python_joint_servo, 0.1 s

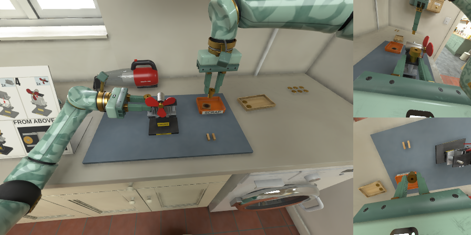R joints 125 29 -110 87 -98 104 -160, 524 -154 1098, -1 -1 -100, 0 100 -1, 24. L joints 46 28 -27 91 -91 82 -84, 519 65 1053, 1 -99 -14, -100 -1 1, 32. Torso joints 316. Base. Head -5 46. Camera 155 -6 1353, 69 -6 -72, -8 -100 0
right.servo_j([2.186, 0.498, -1.927, 1.515, -1.718, 1.811, -2.789])
right.gripper.move(0.024)
left.servo_j([0.801, 0.483, -0.467, 1.588, -1.593, 1.433, -1.473])
left.gripper.move(0.032)
torso.move(0.316)
base.move(0.000, 0.000, 0.000)
head.move(-0.080, 0.802)

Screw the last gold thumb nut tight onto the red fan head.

right.servo_j([2.197, 0.387, -1.891, 1.449, -1.693, 1.842, -2.752])
right.gripper.move(0.000)
left.servo_j([0.802, 0.484, -0.469, 1.589, -1.595, 1.433, -1.468])
left.gripper.move(0.000)
